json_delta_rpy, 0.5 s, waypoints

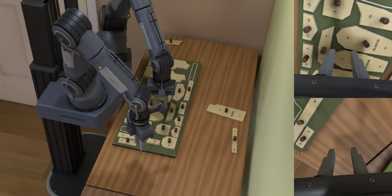R 333 -331 125, 0 0 -100, 71 -71 0, 30. L 345 -59 75, -1 4 -100, -99 -16 0, 30. Base. Camera 612 -1298 1294, -19 71 -68, 97 26 0

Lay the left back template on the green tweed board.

{"right": {"position": {"x": 0.2, "y": 0.0, "z": -0.1}}, "left": {"position": {"x": 176.7, "y": 63.0, "z": -0.8}, "rotation": {"roll": 5.1, "pitch": 0.8, "yaw": -19.0}}, "base": {"forward": -0.1, "left": -0.2, "turn_left": 0.0}}
